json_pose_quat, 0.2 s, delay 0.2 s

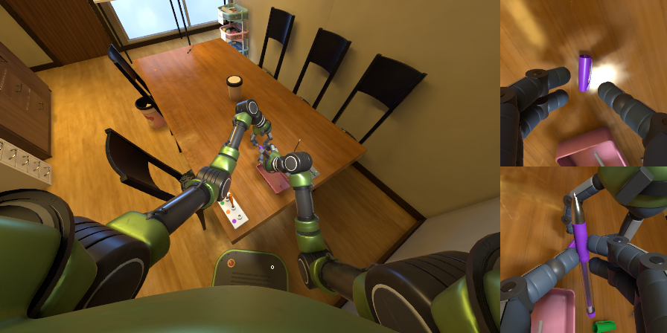R 593 -19 127, 85 29 -44, 52 -63 58, 5, tips 0 -12 145, 12 10 146, -12 10 146. L 697 2 59, 4 1 -100, 11 -99 0, 25, tips 0 22 146, 12 -20 147, -12 -21 147. Base. Camera 104 6 741, 54 5 -84, 9 -100 0
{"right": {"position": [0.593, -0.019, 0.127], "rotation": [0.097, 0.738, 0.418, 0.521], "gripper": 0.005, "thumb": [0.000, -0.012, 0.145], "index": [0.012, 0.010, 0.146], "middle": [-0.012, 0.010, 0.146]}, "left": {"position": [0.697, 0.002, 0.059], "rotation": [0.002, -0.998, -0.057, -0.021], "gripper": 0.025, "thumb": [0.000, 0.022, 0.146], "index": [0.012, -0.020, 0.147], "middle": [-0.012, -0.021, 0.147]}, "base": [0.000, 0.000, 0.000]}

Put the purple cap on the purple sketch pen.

{"right": {"gripper": 0.000, "thumb": [0.000, 0.003, 0.138], "index": [0.012, -0.002, 0.140], "middle": [-0.012, -0.002, 0.141]}, "left": {"position": [0.691, -0.001, 0.054], "rotation": [0.001, -0.998, -0.068, -0.001]}}
